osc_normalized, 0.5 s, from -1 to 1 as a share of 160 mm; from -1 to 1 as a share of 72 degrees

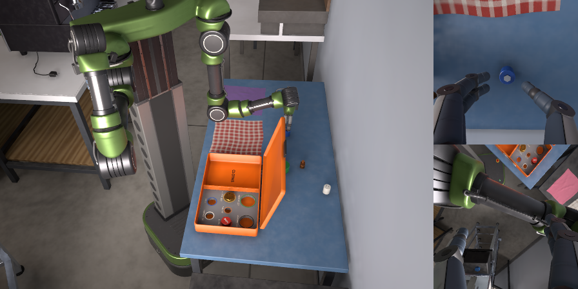R 236 -340 661, 0 0 -100, 100 0 0, 126, tips 0 -75 146, 12 74 147, -12 74 147. L 270 509 77, 0 -2 -100, -63 77 -1, 53, tips 0 36 145, 12 -34 146, -12 -35 146. Base. Camera 1193 -591 1334, -58 41 -70, 61 79 -5

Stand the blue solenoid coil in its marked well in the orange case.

[-0.002, -0.003, 0.000, 0.000, 0.000, 0.000, -1.00, 0.000, 0.000, 0.000, 0.000, 0.000, 0.000, 0.000, 0.000, 0.000, -0.002, 0.004, -0.022, 0.003, 0.001, 0.004, 0.17, 0.000, -0.010, 0.000, 0.000, 0.010, 0.000, 0.000, 0.011, 0.000, 0.000, 0.000, 0.000]
